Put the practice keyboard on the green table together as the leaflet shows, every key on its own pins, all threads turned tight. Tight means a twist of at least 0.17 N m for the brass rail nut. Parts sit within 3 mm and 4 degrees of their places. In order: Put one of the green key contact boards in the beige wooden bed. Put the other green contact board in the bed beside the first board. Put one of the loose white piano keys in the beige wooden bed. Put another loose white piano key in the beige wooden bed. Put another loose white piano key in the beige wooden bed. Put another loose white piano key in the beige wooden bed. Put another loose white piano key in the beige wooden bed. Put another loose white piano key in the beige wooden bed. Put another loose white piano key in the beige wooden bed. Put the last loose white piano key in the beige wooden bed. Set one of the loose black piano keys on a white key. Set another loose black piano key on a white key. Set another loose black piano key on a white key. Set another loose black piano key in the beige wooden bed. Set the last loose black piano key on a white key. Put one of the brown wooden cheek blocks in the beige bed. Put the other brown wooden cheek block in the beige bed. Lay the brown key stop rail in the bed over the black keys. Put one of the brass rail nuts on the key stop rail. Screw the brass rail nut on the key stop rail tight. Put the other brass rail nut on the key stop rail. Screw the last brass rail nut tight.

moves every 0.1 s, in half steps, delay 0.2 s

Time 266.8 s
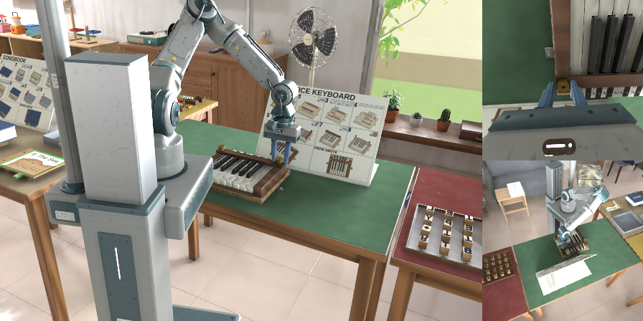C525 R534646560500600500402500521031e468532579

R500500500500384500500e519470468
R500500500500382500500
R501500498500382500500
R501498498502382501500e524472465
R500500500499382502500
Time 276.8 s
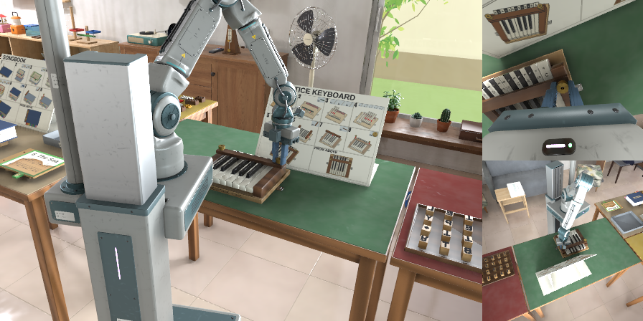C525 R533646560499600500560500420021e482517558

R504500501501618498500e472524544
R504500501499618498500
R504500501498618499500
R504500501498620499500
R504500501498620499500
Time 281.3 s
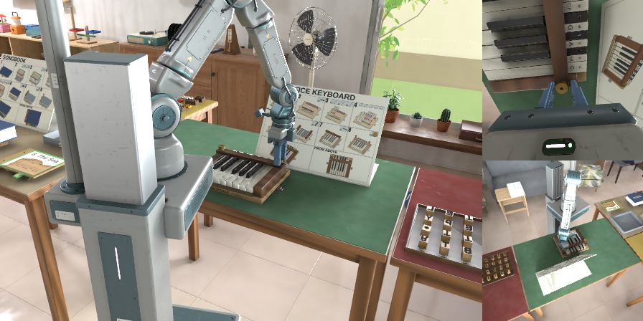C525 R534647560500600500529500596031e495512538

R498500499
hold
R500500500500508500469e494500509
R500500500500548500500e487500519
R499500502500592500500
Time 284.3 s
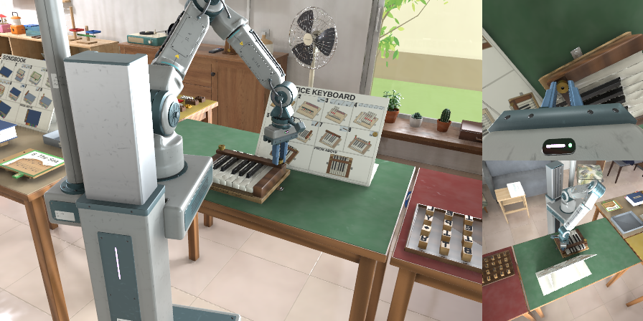C525 R533647560499600500423500437021e472526573

R501500498498514499500
R501500498498532499500
R501500498498542499500
R500500500500542500500
R500500500500528500500
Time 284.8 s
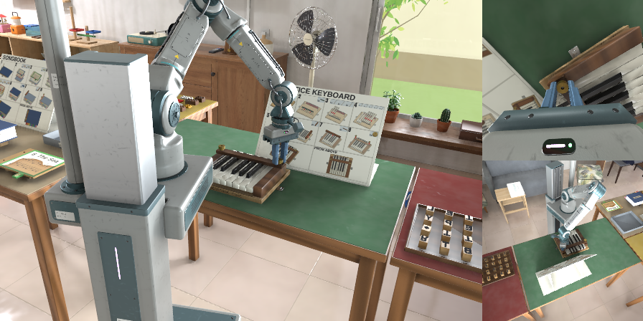C525 R533647560500600500413500450021e471528574

hold
hold
R500500500500504500510
hold
hold
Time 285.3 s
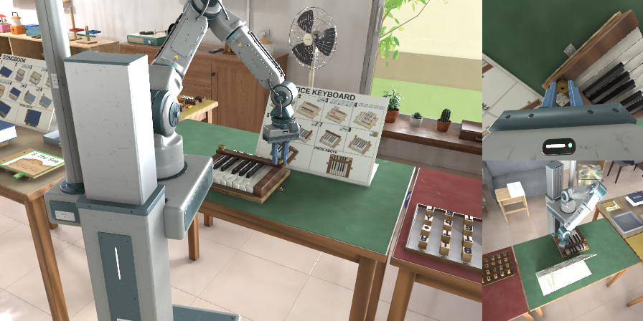C525 R533647560500600500408500460027e471528575

hold
R500496500
R500476500e484490498
R498450499500498500500e472476490
R489418493500486500500e455452473
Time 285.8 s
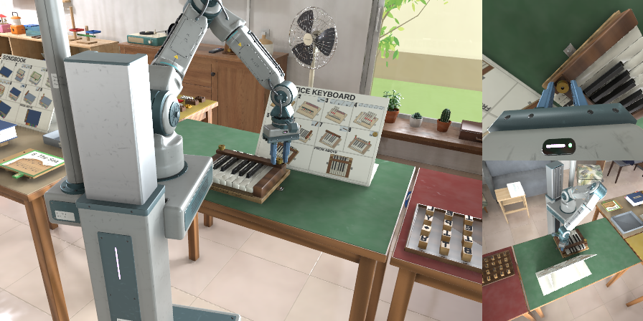C525 R533645560500600500408500462032e470528575

R479396486500472500500
R461392475500448500500
R445404466500428500500
R447428467500430500500
R460452473498446501500
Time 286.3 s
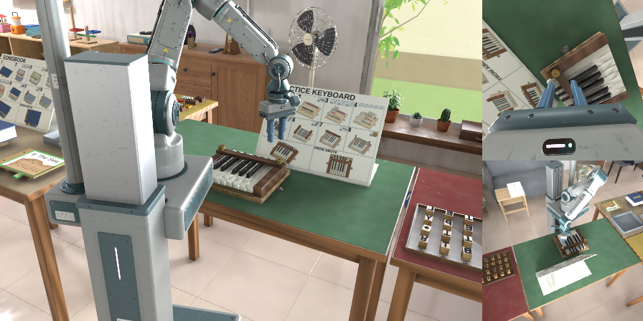C525 R526621556500600500426501433032e456509560

R479476486498468501500
hold
hold
hold
hold
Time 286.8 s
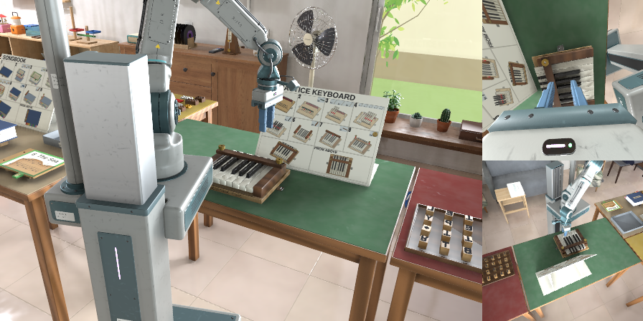C525 R521614552500600500446500416032e451502549

hold
hold
hold
hold
hold
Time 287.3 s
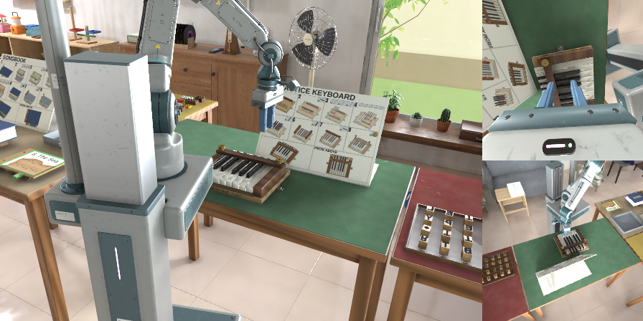C525 R521614552500600500446500416032e451502550

hold
hold
hold
hold
hold
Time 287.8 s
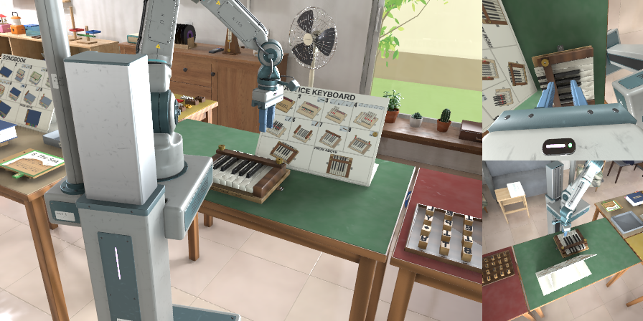C525 R521614552500600500446500416032e451502550

done
